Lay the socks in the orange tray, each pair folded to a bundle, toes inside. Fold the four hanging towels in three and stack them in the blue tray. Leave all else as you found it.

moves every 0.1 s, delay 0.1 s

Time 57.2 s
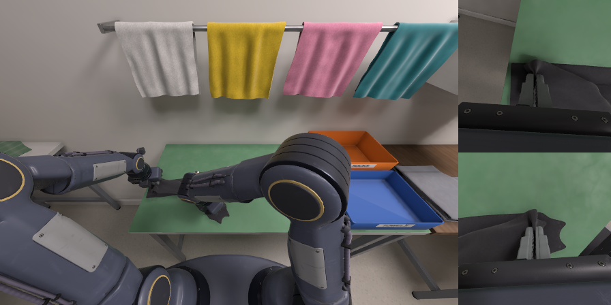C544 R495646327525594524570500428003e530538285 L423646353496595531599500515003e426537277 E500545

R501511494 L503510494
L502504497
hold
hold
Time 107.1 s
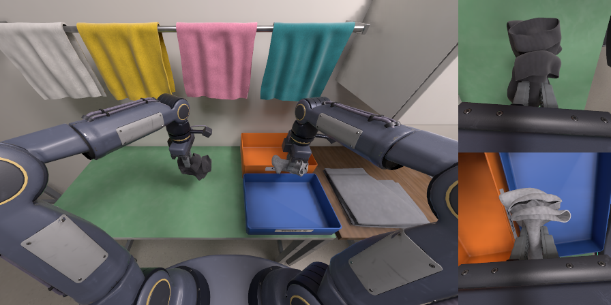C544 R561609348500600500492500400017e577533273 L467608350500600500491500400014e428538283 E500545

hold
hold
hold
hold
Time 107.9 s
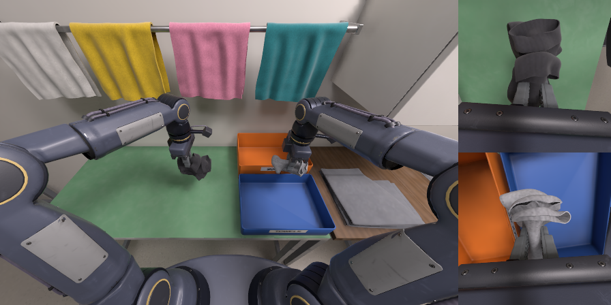C544 R561609348500600500492500400017e578533273 L467608350500600500491500400014e429538283 E500545

R516502532508498499500
R520504539510497499500
R517505537510497499500
R515506536510497499500
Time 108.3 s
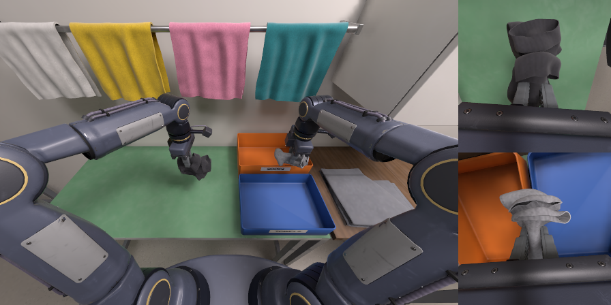C544 R567610360500599510494510401017e576534277 L467608350500600500491500400014e429538283 E500545

R512508534510497499500
R511510532508497500500
R509511530505498500500
R506513528504498500500
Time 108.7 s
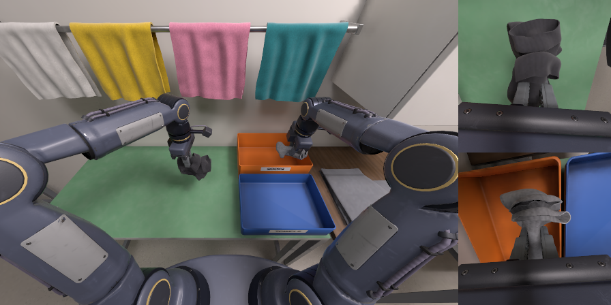C544 R572614374500598521498521402017e575536285 L467608350500600500491500400014e429538283 E500545

R504515523503498499500
R502519517500498500500
R500522514497499500500
R500526511495499500500
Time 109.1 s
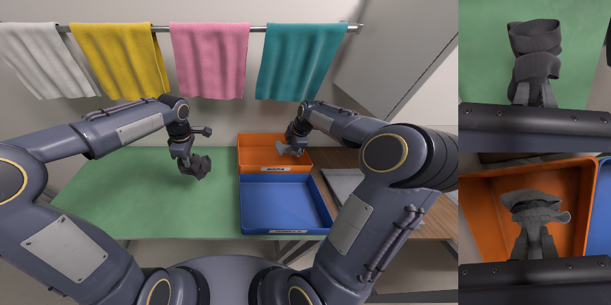C544 R574621384500598522500522402017e574539294 L467608350500600500491500400014e429538283 E500545

R500527508495500500500
R500526506495500500500
R500524506495500500500
R500521505494499500500
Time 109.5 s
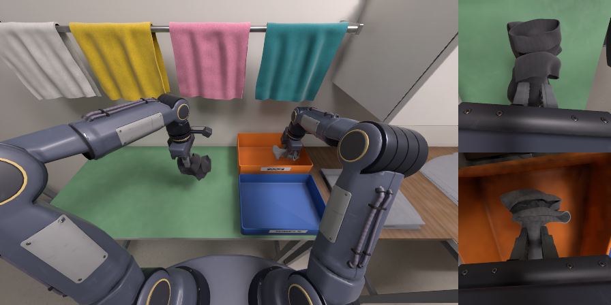C544 R574633387500599514500514401017e572545305 L467608350500600500491500400014e429538283 E500545

R500518504495499500500
R500516504495500500500
R500515503494500500500
R500513503494500500500
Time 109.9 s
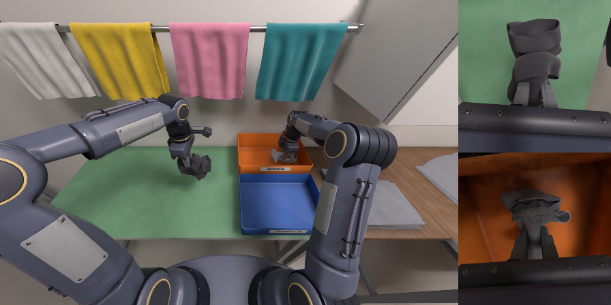C544 R574640390500600506500506400017e571551312 L467608350500600500491500400014e429538283 E500545

R499511502495500500500
R500506500
R500502499
R500499499499499500500
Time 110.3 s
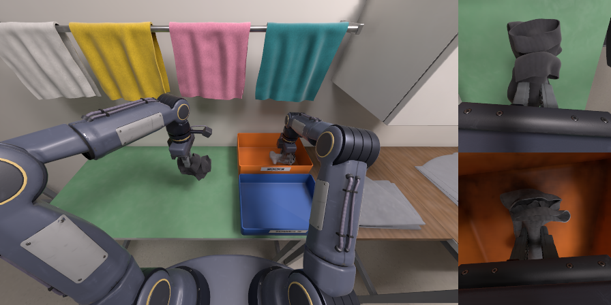C544 R574645390500600501500501400017e570556317 L467608350500600500491500400014e429537282 E500545

hold
hold
hold
R500504499
R500508499
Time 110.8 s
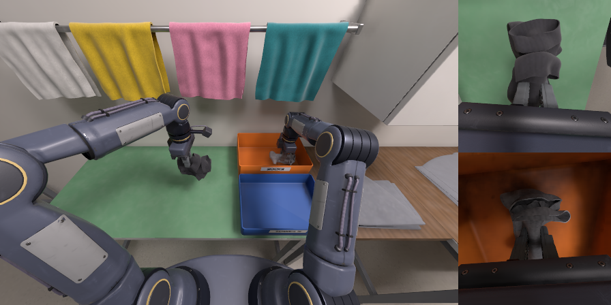C544 R574644391500600500500500400017e570556318 L467608350500600500491500400014e429537283 E500545

R500511499
R500509499
R500506499
hold
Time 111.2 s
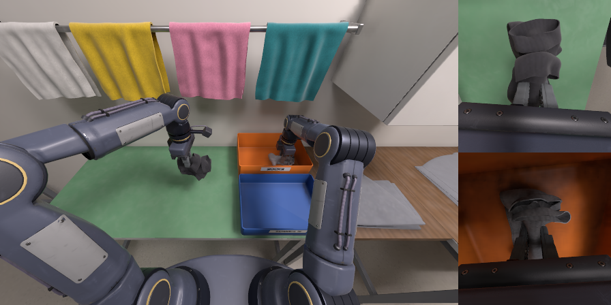C544 R574648391500600500500500400017e570557319 L467608350500600500491500400014e429538283 E500545

hold
R500502499500500499510
R500503499500500499509
R500502499500500500500
R500502499
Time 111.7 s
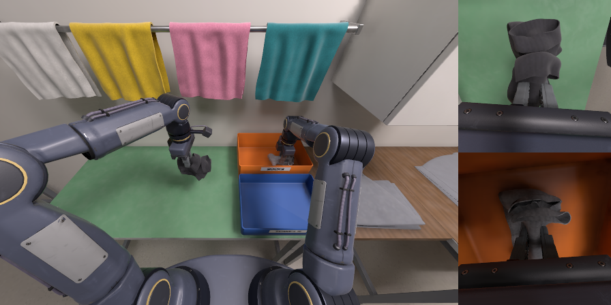C544 R574649391500600500500500400025e570558319 L467608350500600500491500400014e429538283 E500545

hold
R500500499500500500506
hold
hold
hold
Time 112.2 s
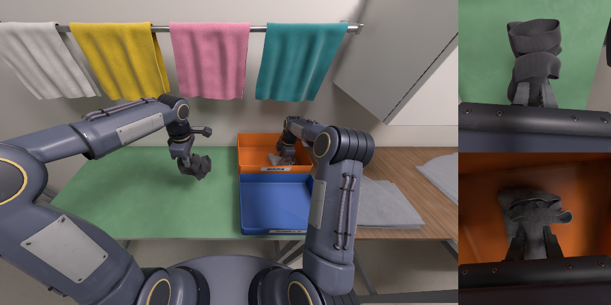C544 R574649391500600500500500400031e570558319 L467608350500600500491500400014e429538283 E500545

R500501499500500500506
hold
R500500499500500500506
hold
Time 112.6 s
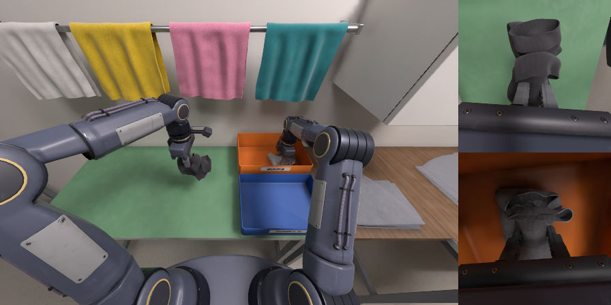C544 R574650391500600500500500400044e570558319 L467608350500600500491500400014e429538283 E500545

R500500499500500500507
hold
R500500499500500500506
hold
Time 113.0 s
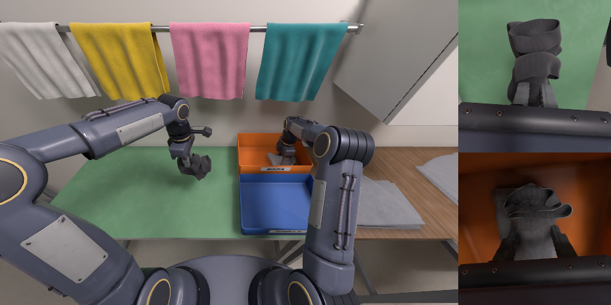C544 R574650391500600500500500400057e570558319 L467608350500600500491500400014e429538283 E500545

R500499500500500500507
hold
R500500499500500500506
hold
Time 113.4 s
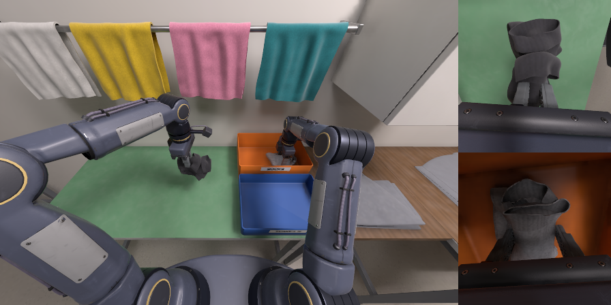C544 R574649391500600500500500400070e570558319 L467608350500600500491500400014e429538283 E500545

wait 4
R499499499
R499494499
R500488499500500500503
R500485499500500500503
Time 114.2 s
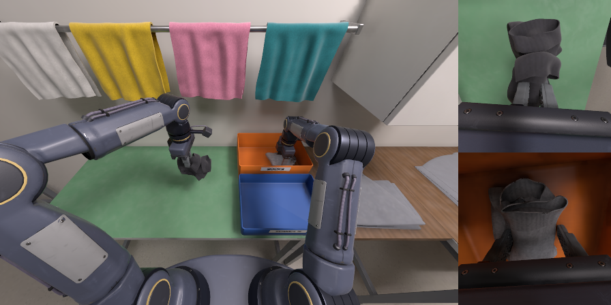C544 R574649390500600500500500400070e570557319 L467608350500600500491500400014e429538283 E500545

R500484498501500500503
R500481496504500500500
R501478495506500500500
R500476494508500500500
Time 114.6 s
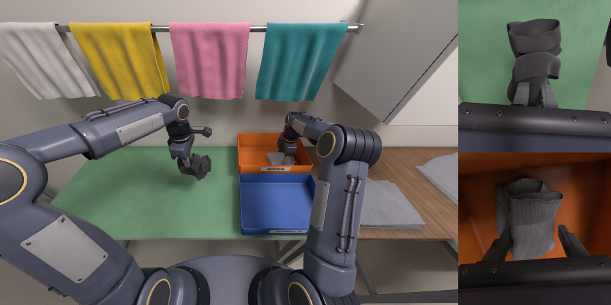C544 R574642390500600502500502400073e570554316 L467608350500600500491500400014e429538282 E500545

R500477494508500500500
R500484495
hold
hold
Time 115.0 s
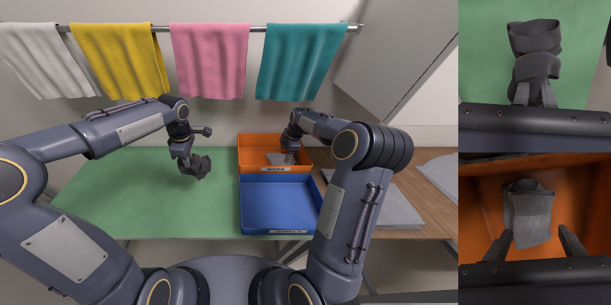C544 R574634388500599512500512401073e571547308 L467608350500600500491500400014e429538283 E500545

hold
R500499499501500500500
hold
hold
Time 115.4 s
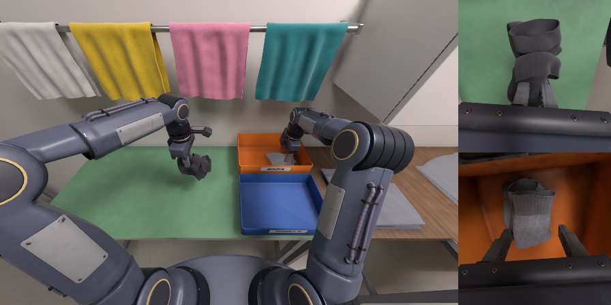C544 R574634388500599512500512401073e571547308 L467608350500600500491500400014e429538283 E500545

hold
hold
R500485496502500500495 L514500502502499500500
R501471492504499500491 L528501505503498500500
R502464488506498500500 L536501507504498500500
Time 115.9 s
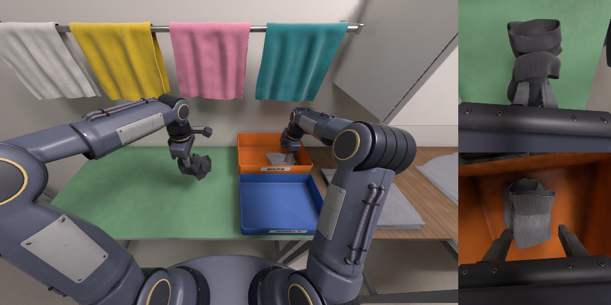C544 R574632388500599513500513401073e572546306 L469609351500600501491501400014e429538283 E500545

R502469488506498500487 L535501508504498499500
R502473487506498500500 L536501510504498499500
R502479486505498500500 L535501510504498499500
R503485484502493500500 L536501511504499499500
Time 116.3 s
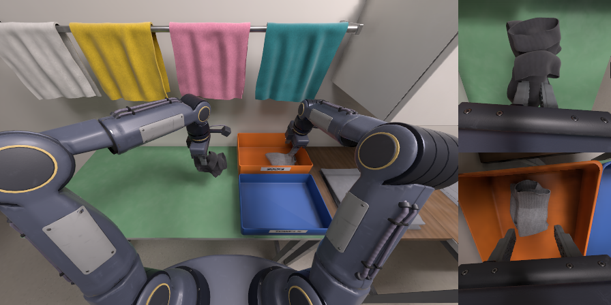C544 R575619383499598522503522402060e574540295 L484609355500600506494506400014e435539291 E500545

R504488481499487499496 L536501512504499499500
R506491479498484499500 L538501513504499500500
R507492477498484499500 L539501514504499500500
R508493475498485499500 L539500515504499500500
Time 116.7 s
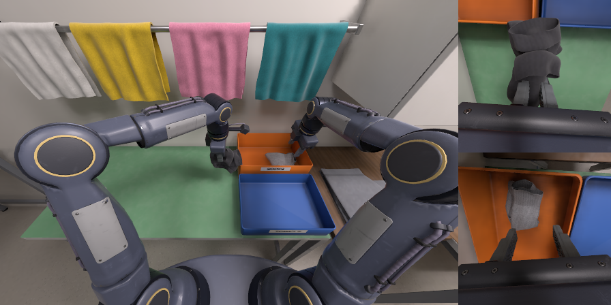C544 R576614376496597522518523404056e577537287 L499610360500599511496511401014e443541299 E500545

R508493474498484499496 L538501517504499499500
R508494475498484500500 L535501516504499499500
R508495476498484500500 L531501516504498499500
R507495478498484499500 L527501514504499500500
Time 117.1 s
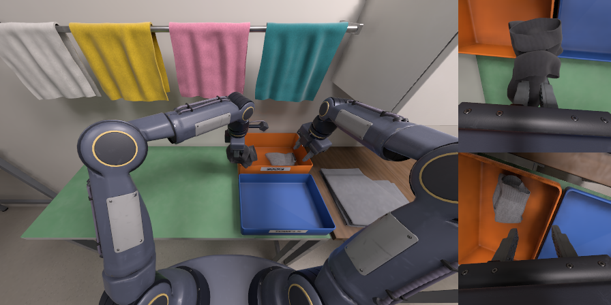C544 R580611366493598519539520410052e581535279 L515611367500599516497516401014e455545307 E500545

R505495480498484499496 L522502513504499500500
R504496482498484499500 L518502512503499499500
R504496483498484498500 L514502511502499499500
R504496484498484497500 L512502510502499500500
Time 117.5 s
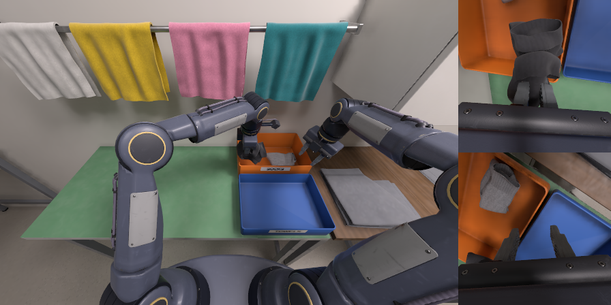C544 R583610358490598514559518422048e583535273 L525612373500598520498520402014e464549311 E500545

R504497485498483497496 L511503509
R504497486497483498500 L511504508
R503497486498484498500 L509504508502500499500
R502497487498484497500 L507505508
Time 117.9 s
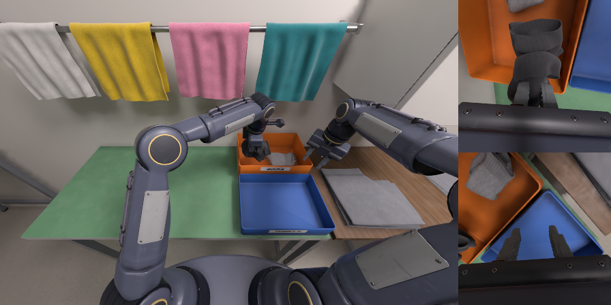C544 R585609352490599509577513438044e583534270 L530613377500598522499522402014e470553314 E500545

R502497488498483497496 L506505507502499500500
R501497490498483497500 L505507509
R501497491498483498500 L503508509
R500497492499484497500 L501513509499500499500
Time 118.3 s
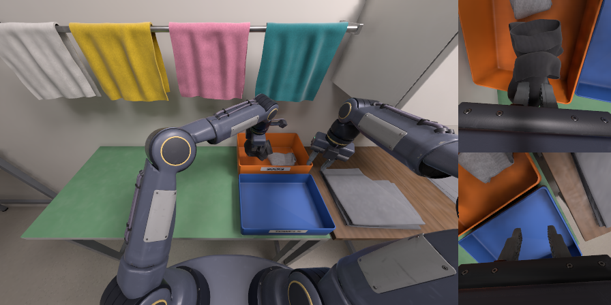C544 R586608347493600504590508458040e584534268 L533616381499597524500524403014e473556316 E500545

R500496493499484497497 L501518509497500499500
R499496494499484497500 L500524509495500500500
R499497495499484497500 L500528509494500500500
R498498496500485497500 L500528508495499500500
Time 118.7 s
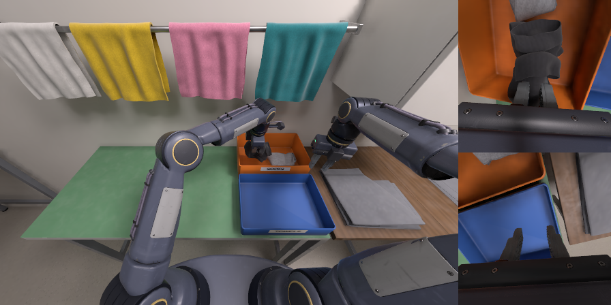C544 R586607345496600501598504480037e584534267 L534623385500598519499519402014e476562321 E500545

R499498497500485497500 L500527507495499499500
R499498498500490498500 L499523505495500499500
L498521505494500500500
L499517504495500500500
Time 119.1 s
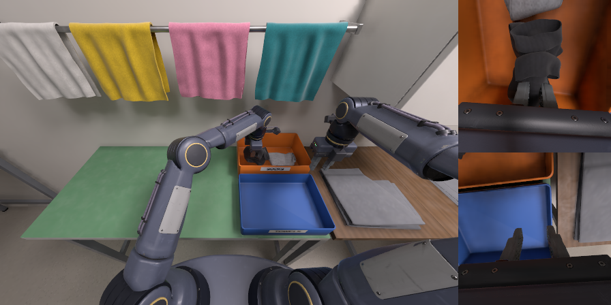C544 R586606344499600500600501500037e584534266 L534635388500599511500511401014e479571326 E500545

L500515503495500500500
L499513502494500500500
L499512502495500500500
L499507501497499500500
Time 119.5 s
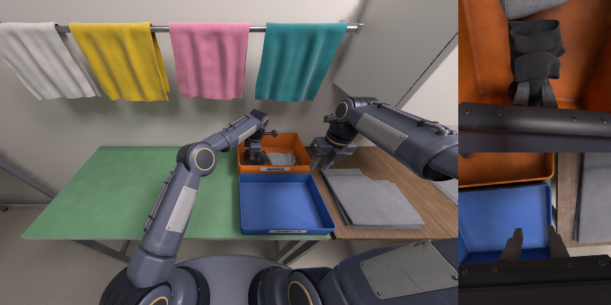C544 R586606344500600500600500500037e584534266 L534642390500600503499503400014e483579329 E500545

hold
hold
hold
hold
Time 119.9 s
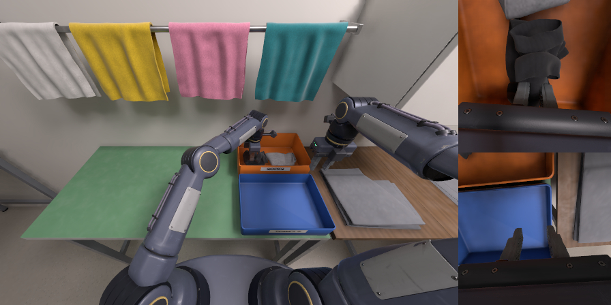C544 R586606344500600500600500500037e584534266 L534644391500600500500500400014e484582330 E500545

hold
R498499499
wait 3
L499503499
L499506499
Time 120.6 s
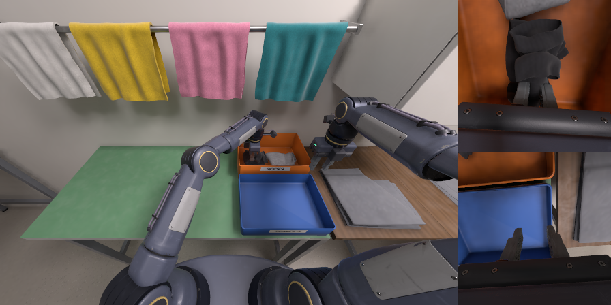C544 R586606344500600500600500500037e584534266 L534644391500600500500500400014e484582330 E500545

L499508499
L499507499
L499508499
L499507499
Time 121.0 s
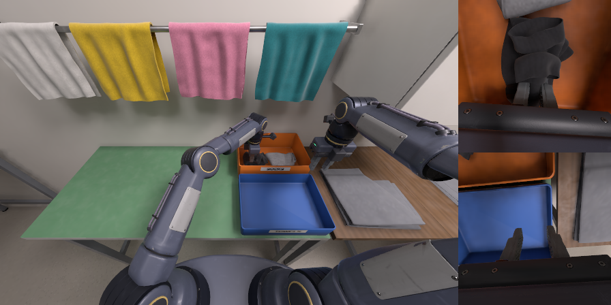C544 R586606344500600500600500500037e584534266 L534647391500600500500500400014e484583330 E500545

L499505499
hold
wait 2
L500503498500501500510
L500504498500501500511
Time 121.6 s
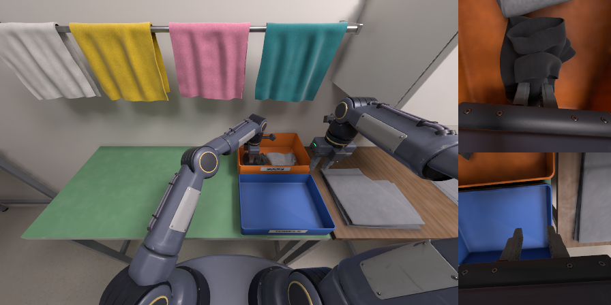C544 R586606344500600500600500500037e584534266 L534648391500600501500501400014e484583331 E500545

hold
hold
hold
L499502498499500500506
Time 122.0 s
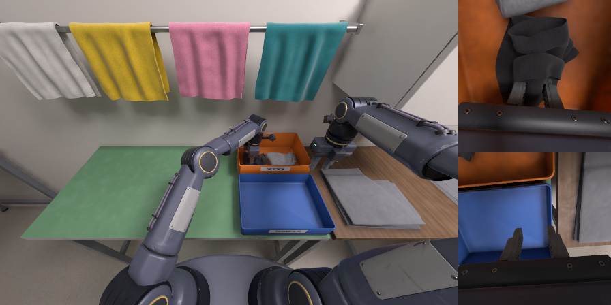C544 R586606344500600500600500500037e584534266 L534649391500600501500501400025e483583331 E500545

hold
L499502498500500500507
hold
L499502498500500500507
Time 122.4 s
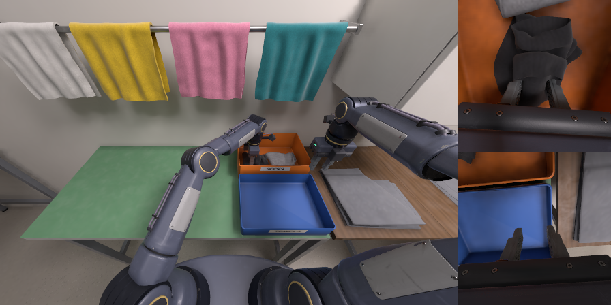C544 R586606344500600500600500500037e584534266 L534649391500600500500500400037e483584331 E500545

hold
L499502499500500500507
hold
L500502498500500501506
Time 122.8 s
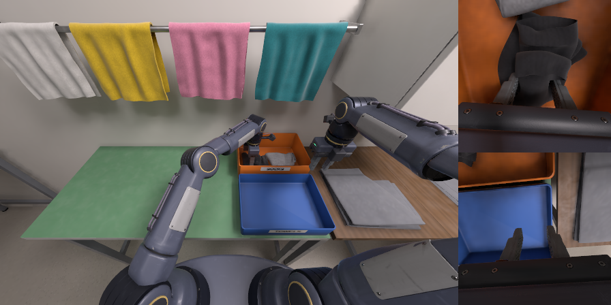C544 R586606344500600500600500500037e584534266 L534649391500600500500500400051e483584331 E500545

hold
L500502498500500500507
L499502499
L499502499501501500507
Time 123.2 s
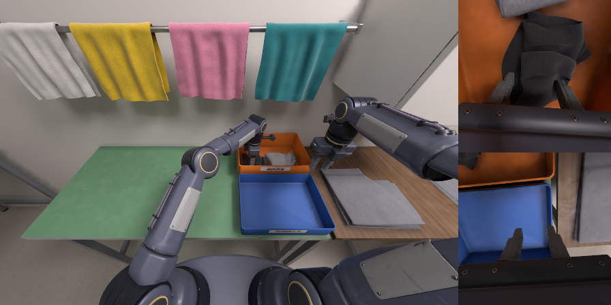C544 R586606344500600500600500500037e584534266 L534649391500600499500499400063e484584331 E500545

hold
hold
hold
hold
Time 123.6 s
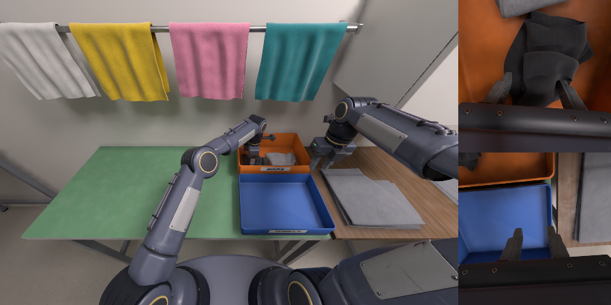C544 R586606344500600500600500500037e584534266 L534649391500600500500500400070e483584331 E500545

hold
L500501499
L500495498
L499489498500500500503
L499485498
L500483498501500500500
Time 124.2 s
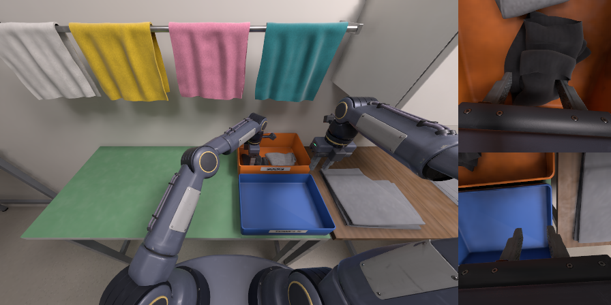C544 R586606344500600500600500500037e584534266 L534646390500600500500500400070e484583330 E500545

L502480496504500500500
L503476494507500500500
L505473493508500500500
L505475493508500500500e493479491
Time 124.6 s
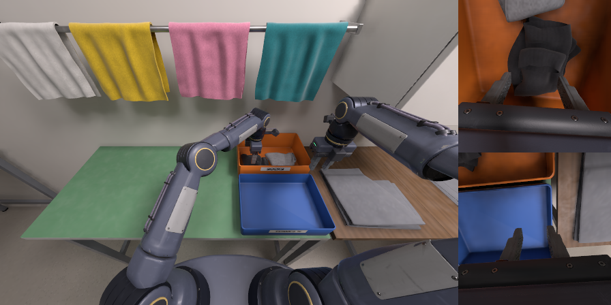C544 R586606344500600500600500500037e584534266 L535638389500600506500506400073e482577328 E500545

L503485495505500500500
hold
L499499499
hold
hold
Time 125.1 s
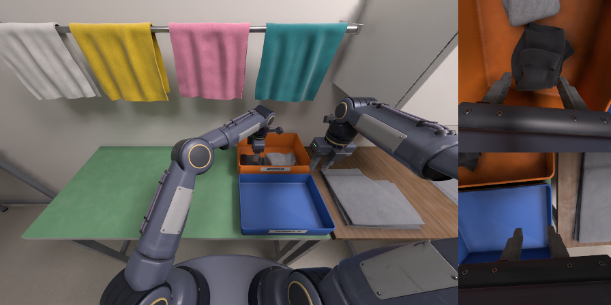C544 R586606344500600500600500500037e584534266 L536633388500599512500512401073e481571325 E500545

hold
R498497506500493497500 L497486493504500500492
R496496513501486494500 L495472488507500500485
R493495515501483493500 L492465486509500499500
R493495515501483494503 L491469488509500500486
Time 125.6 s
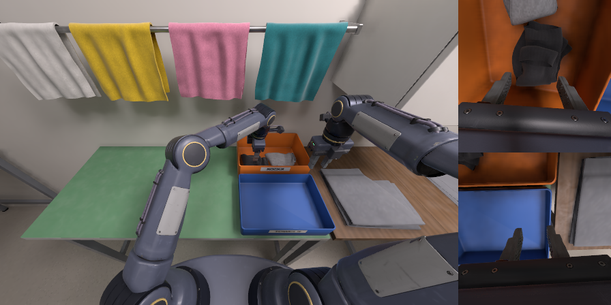C544 R585606346503600501599497510037e583534268 L535627385500599517500517401065e478565322 E500545

R492495515501482494500 L490473490509500500500
R492496514502482493500 L489477491509500500500
R490496513503483493500 L487482494508500500500
R488496513504484494500 L486485494506500500497
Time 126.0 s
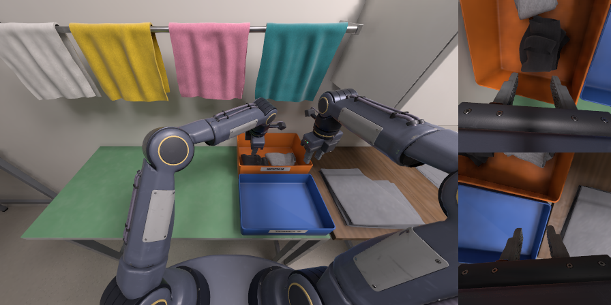C544 R583604353512599504593487534037e582535273 L532616381500595530500530405051e471554315 E500545

R485495513505485495500 L484487495505500500500
R484496512505485495500 L482488496505500500500
R482496511505485495500 L480489496506500500500
R480496511505485495500 L479490497506500500497
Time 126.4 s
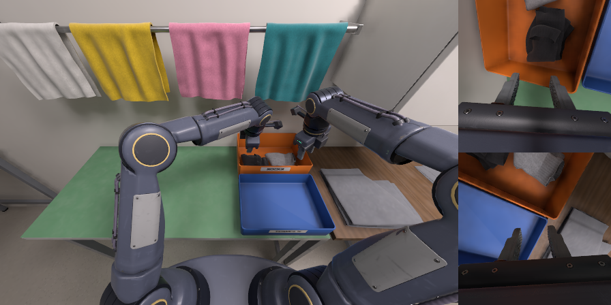C544 R577603359518597514582478553040e581534274 L526611380500593538500538407048e464548309 E500545

R479496511505485495500 L478491497506500500500
R478496511505485494500 L477492497505500500500
R478496510505485494500 L476492498505500500500
R476496510505485495500 L476492499505500500500
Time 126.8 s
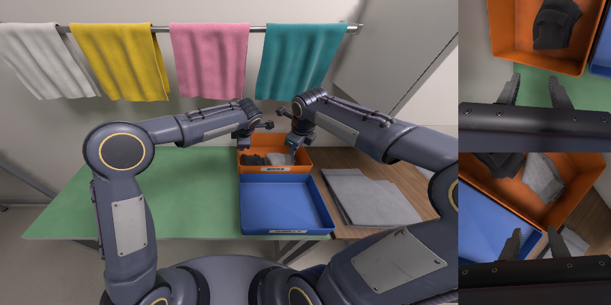C544 R569602363521595524567468567040e580534275 L517607379500589545499545411045e457543303 E500545

R477497510505485495500 L477492499506500500500
R477497510505485495500 L477492499506500500497
R477497510507485496500 L477492500506500500500
R476497511508485497500 L477492500506500500500
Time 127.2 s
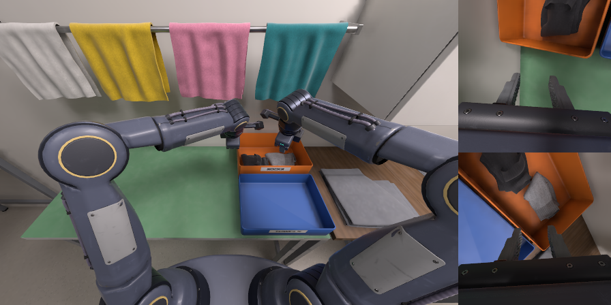C544 R560600368521591536548459577040e578534276 L508604379500585552499552415045e450539297 E500545

R475496511509486497500 L478492500506500500500
R474496511510486498500 L477493500506499500500
R474497510510486498500 L477493501506499500500
R474497510510485498500 L477493501506500500500
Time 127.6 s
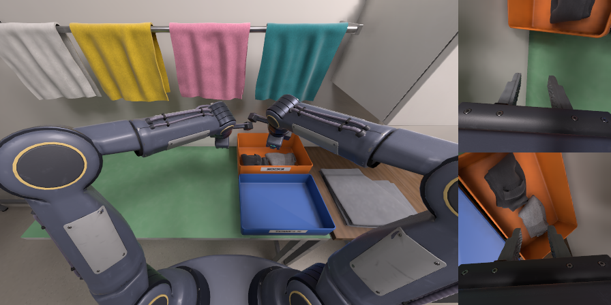C544 R549599373516585550529447580040e578534276 L498602379500580560500560420042e444537290 E500545

R472497510510485497500 L476493501507500500500
R472496509510486497500 L476494500507500500500
R472497509509486498500 L476494500506500500500
R474497508509487498500 L477495500505500500500
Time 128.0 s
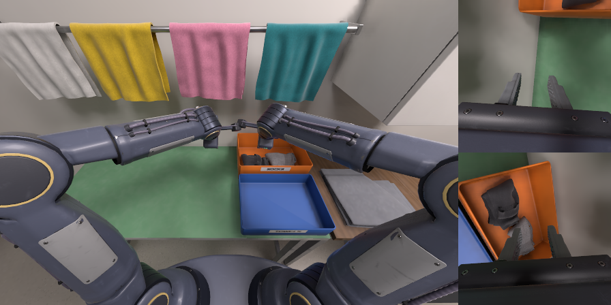C544 R538598377507576564510435576040e577534277 L488599380500574567500567426042e438535284 E500545

R482498505506491499500 L485496500504500500500
hold
hold
hold
